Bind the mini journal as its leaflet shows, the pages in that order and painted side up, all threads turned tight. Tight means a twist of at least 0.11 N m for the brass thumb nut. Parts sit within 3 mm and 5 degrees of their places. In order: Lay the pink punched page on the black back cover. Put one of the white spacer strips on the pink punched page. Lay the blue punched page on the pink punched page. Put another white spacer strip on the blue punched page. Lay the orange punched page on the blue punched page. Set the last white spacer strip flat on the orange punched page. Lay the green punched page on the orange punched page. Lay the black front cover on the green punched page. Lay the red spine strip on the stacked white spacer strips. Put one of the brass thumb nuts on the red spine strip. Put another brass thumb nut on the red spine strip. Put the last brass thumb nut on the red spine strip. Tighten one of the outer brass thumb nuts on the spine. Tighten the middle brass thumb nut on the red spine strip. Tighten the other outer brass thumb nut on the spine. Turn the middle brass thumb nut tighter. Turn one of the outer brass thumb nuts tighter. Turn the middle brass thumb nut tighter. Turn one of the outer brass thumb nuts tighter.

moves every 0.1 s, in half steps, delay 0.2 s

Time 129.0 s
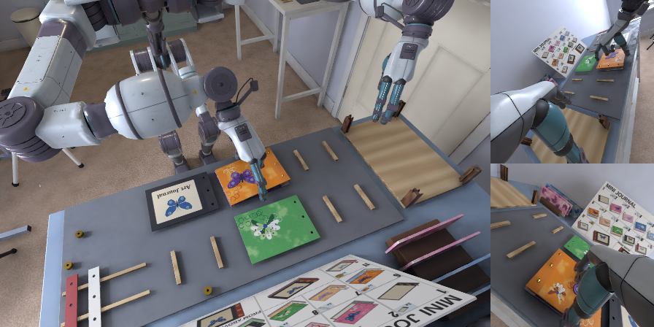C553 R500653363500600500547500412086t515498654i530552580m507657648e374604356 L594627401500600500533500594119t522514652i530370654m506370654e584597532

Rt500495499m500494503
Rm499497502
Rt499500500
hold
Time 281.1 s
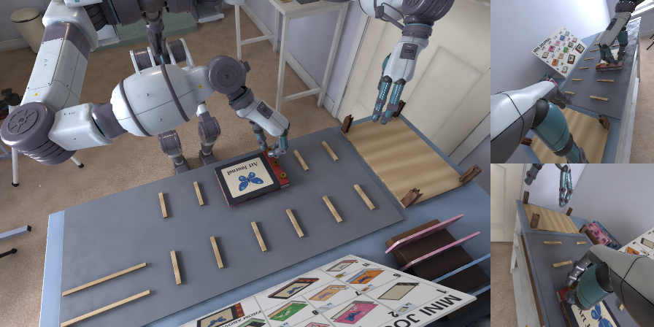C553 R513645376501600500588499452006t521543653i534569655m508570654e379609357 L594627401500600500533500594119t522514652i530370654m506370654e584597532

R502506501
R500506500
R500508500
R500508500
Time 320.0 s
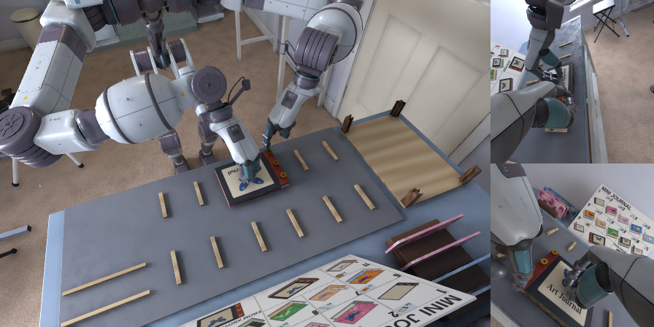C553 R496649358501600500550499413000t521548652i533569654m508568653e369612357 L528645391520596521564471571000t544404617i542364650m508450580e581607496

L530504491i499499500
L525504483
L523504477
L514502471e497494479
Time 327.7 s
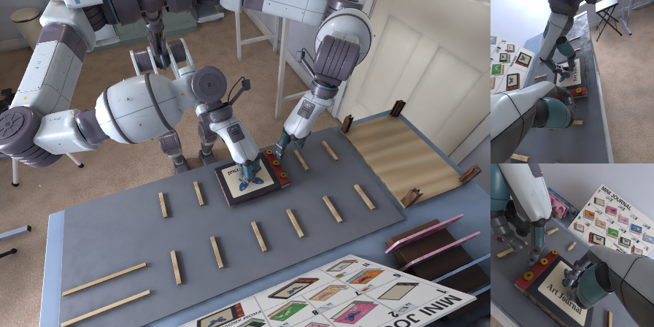C553 R496649358501600500550499413000t521548652i533569654m508568653e369612357 L538645381520596521564471571000t544404617i540365650m508450580e580608490

L505504467
L493502467
L486504471
L478504478
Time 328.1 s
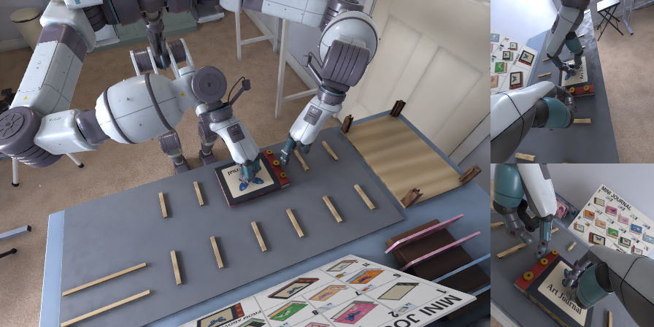C553 R496649358501600500550499413000t521548652i533569654m508568653e369612357 L540645375520596522564471571000t544404617i540364649m508450580e579607486

L474504488
L472502498
L473504508
L475504519i503499500
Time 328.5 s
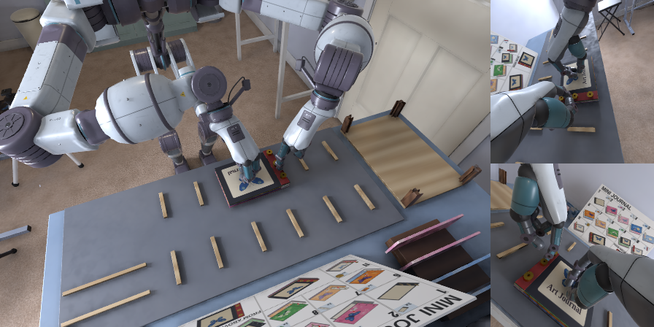C553 R496649358501600500550500413000t521548652i533569654m508568653e370612357 L535645372520596522564470571000t544404617i539365650m508450580e577608481

L482504527i504501501
L495504533i504504502
L509504533i503507503
L523504527
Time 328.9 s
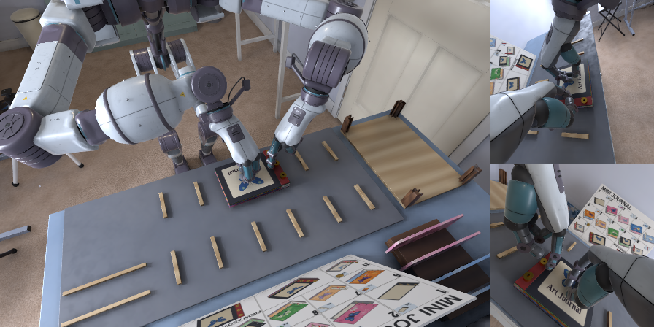C553 R496649358501600500550500413000t521548652i533569654m508568653e370612357 L530645376520596521563471572000t544404617i540358648m508450580e578608482

L528504516i500504501e508490527
L530504506i499500500
L531502497i498499500
L530504487
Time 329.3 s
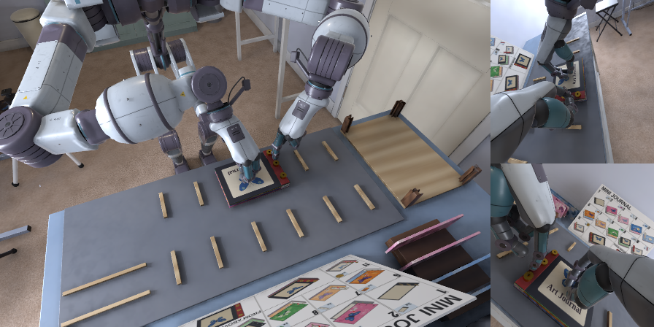C553 R496649358501600500550499413000t521548652i533569654m508568653e369612357 L534645381520596521564471571000t544404617i542366650m508450580e580608489

L527504477
L515504469
L506502466
L494502465
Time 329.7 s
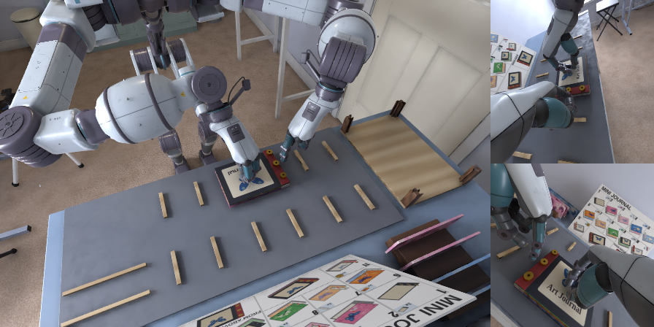C553 R496649358501600500550499413000t521548652i533569654m508568653e369612358 L540645379520596522564471571000t544404617i540364650m508450580e580607489

L486504471
L477504480
L474504488
L471504497
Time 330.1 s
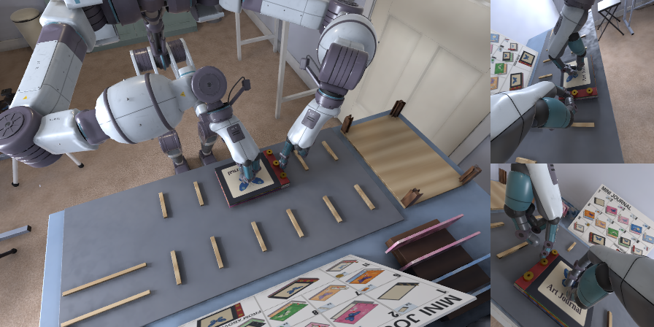C553 R496649358501600500550499413000t521548652i533569654m508568653e369612358 L538645373520596522564471571000t544404617i540364650m508450580e578608482

L471504507i501499499
L477504521
L484504528i504500499e509494523
L498502532i504505501
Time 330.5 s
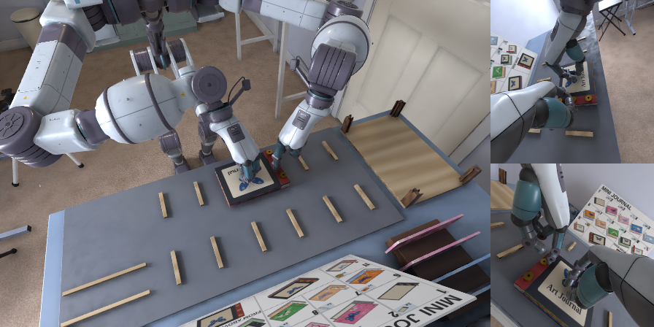C553 R496649358501600500550500413000t521548652i533569654m508568653e369612357 L532645373520596521563471572000t544404617i537361649m508450580e577608481

L511502531i503506502
L521504526i502504502
L527506518i500503502
L532504507i499501501
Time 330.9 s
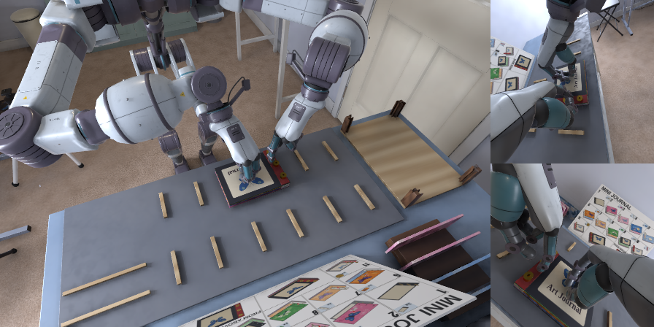C553 R496649358501600500550499413000t521548652i533569654m508568653e369612357 L531644380520596521564471571000t544404617i542363649m508450580e579607486

L531502497i498501500
L529502486
L525504476
L515504469
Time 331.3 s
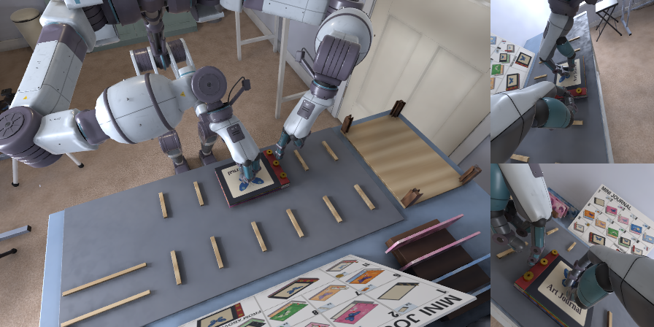C553 R496649358501600500550499413000t521548652i533569654m508568653e369612357 L537645381520596521564471571000t544404617i541365650m508450580e580607490

L508502467
L503502478
hold
hold
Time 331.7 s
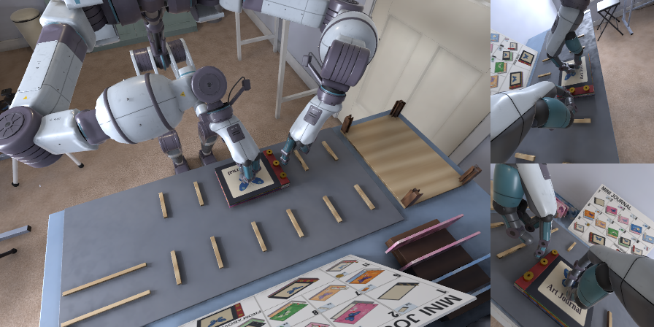C553 R496649358501600500550499413000t521548652i533569654m508568653e369612357 L540645376520596522564471571000t544404617i540364649m508450580e579608486

L502504497
L499504494
L491504484
L481504475
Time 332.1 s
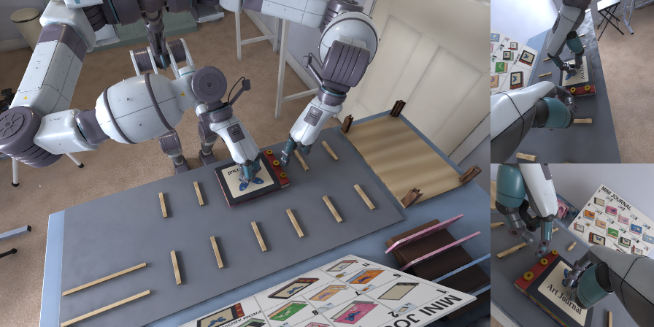C553 R496649358501600500550499413000t521548652i533569654m508568653e369612357 L540645375520596522564471571000t544404617i540364649m508450580e579608485

L471504478
L467504492e496498485
L468502508e502496501
L471502522i502500500e506498513
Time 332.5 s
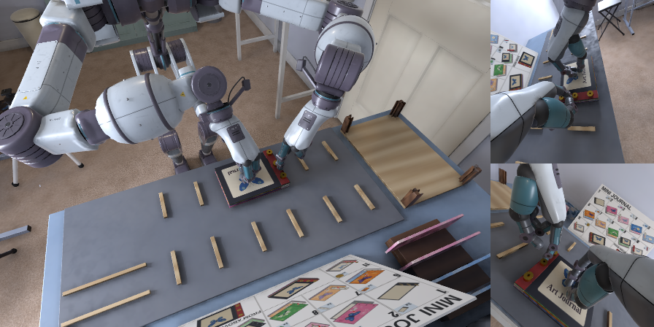C553 R496649358501600500550500413000t521548652i533569654m508568653e369612357 L535645372520596522564470571000t544404617i539365650m508450580e577608481

L483504532i503501501e508500524
L499504538i504503502
L520504535i503504502
L531504525i502507503
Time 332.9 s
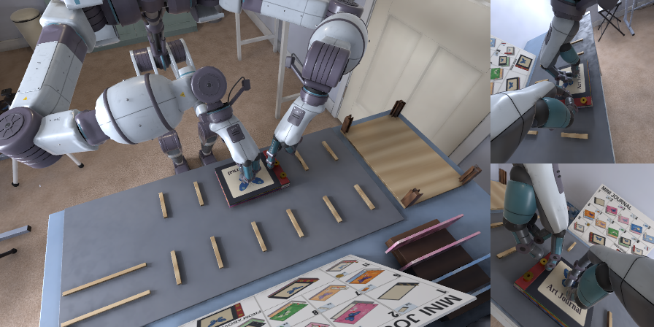C553 R496649358501600500550500413000t521548652i534569654m508568653e370612357 L530645377520596521563471572000t544404617i540358647m508450580e578608483

L537504510i500504502
L537504496i499502501
L533504479i498499500
L524502468i499499499
